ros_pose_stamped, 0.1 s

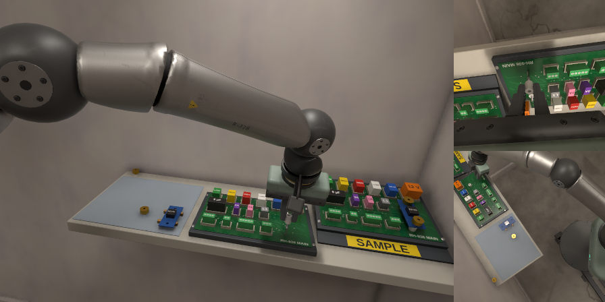R 744 -216 70, 26 22 -94, -63 78 1, 12. Base. Camera 323 -486 401, 61 70 -37, 77 -63 6
pose: {position: {x: 0.7437, y: -0.2161, z: 0.0705}, orientation: {x: -0.326, y: 0.929, z: 0.061, w: 0.163}}
gripper: {position: 0.0122}
base: {forward: 0.0000, left: 0.0000, turn_left: 0.000}

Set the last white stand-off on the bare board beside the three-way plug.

pose: {position: {x: 0.7437, y: -0.2161, z: 0.0635}, orientation: {x: -0.326, y: 0.929, z: 0.061, w: 0.163}}
gripper: {position: 0.0002}
